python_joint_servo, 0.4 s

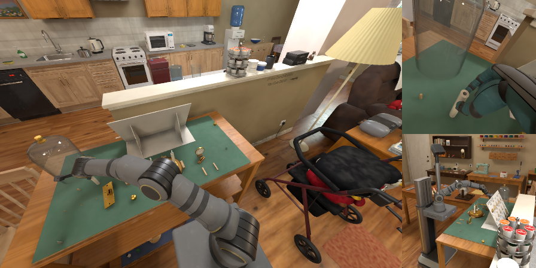R joints -43 53 12 58 -41 35 82, 512 489 93, 0 39 -92, 100 0 0, 8, tips 13 25 104, 13 56 105, 5 36 61. Torso joints 532. Base. Camera 17 130 659, 68 -27 -68, -37 -93 0
arm.servo_j([-0.752, 0.922, 0.204, 1.007, -0.720, 0.606, 1.427])
arm.gripper.move(0.008)
arm.move_thumb(0.013, 0.025, 0.104)
arm.move_index(0.013, 0.056, 0.105)
arm.move_middle(0.005, 0.036, 0.061)
torso.move(0.532)
base.move(0.000, 0.000, 0.000)

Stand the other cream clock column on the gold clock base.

arm.servo_j([-0.753, 0.922, 0.203, 1.010, -0.721, 0.603, 1.429])
arm.gripper.move(0.002)
arm.move_thumb(0.013, 0.028, 0.104)
arm.move_index(0.013, 0.052, 0.105)
arm.move_middle(0.005, 0.036, 0.063)
